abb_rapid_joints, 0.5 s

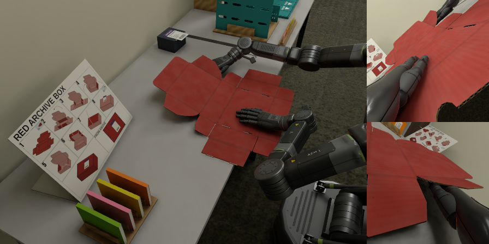R joints 68 20 -30 40 90 -59 -69, 724 -168 752, 23 34 -91, 51 76 41, 28, tips 54 104 75, 27 143 97, 4 150 106, -18 145 97, -39 123 85. L joints 67 31 -96 128 -6 -91 91, 440 37 730, 37 -5 -93, -92 12 -38, 32, tips 56 -104 74, 27 -145 94, 4 -156 99, -18 -147 96, -40 -123 85. Torso joints 176. Base. Camera 275 964 1647, 35 -63 -69, -89 -46 -3
T_ROB_R: MoveAbsJ [67.8,19.5,-29.8,40.0,90.0,-59.4,-68.9], vmax, fine, tool0;
T_ROB_R: g_MoveTo 27.9;
T_ROB_R: Set_thumb [54.1,103.8,75.0];
T_ROB_R: Set_index [26.9,143.3,96.7];
T_ROB_R: Set_middle [3.9,150.1,106.3];
T_ROB_R: Set_ring [-17.7,145.1,97.2];
T_ROB_R: Set_little [-39.5,122.7,84.7];
T_ROB_L: MoveAbsJ [66.9,31.2,-96.5,128.1,-5.9,-90.9,91.2], vmax, fine, tool0;
T_ROB_L: g_MoveTo 31.8;
T_ROB_L: Set_thumb [55.9,-103.6,74.2];
T_ROB_L: Set_index [27.0,-145.0,93.8];
T_ROB_L: Set_middle [4.1,-155.8,98.8];
T_ROB_L: Set_ring [-17.9,-146.6,95.6];
T_ROB_L: Set_little [-39.9,-122.8,85.1];
Set_torso [176.4];
Set_base [0.0,0.0,0.0];

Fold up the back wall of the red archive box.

T_ROB_R: MoveAbsJ [76.6,21.6,-36.4,42.7,92.5,-77.8,-68.7], vmax, fine, tool0;
T_ROB_R: g_MoveTo 25.1;
T_ROB_R: Set_thumb [55.3,104.6,73.8];
T_ROB_R: Set_index [27.0,143.3,97.2];
T_ROB_R: Set_middle [4.4,151.1,104.2];
T_ROB_R: Set_ring [-17.7,145.2,97.0];
T_ROB_L: MoveAbsJ [66.8,31.2,-96.2,127.7,-3.7,-90.1,90.9], vmax, fine, tool0;
T_ROB_L: g_MoveTo 16.0;
T_ROB_L: Set_thumb [55.4,-103.6,74.1];
T_ROB_L: Set_index [27.0,-142.1,96.7];
T_ROB_L: Set_middle [5.6,-147.8,108.1];
T_ROB_L: Set_ring [-17.1,-139.1,102.7];
T_ROB_L: Set_little [-39.8,-122.6,85.3];
Set_base [-0.1,0.0,0.0];
